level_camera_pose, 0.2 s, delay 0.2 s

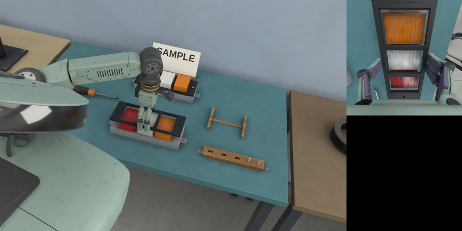R -13 817 807, 0 100 0, -24 0 -97, 99. Base. Camera 894, 7 70 71, 100 -10 0
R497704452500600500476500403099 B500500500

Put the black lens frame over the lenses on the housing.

R497705452500600500476500403090
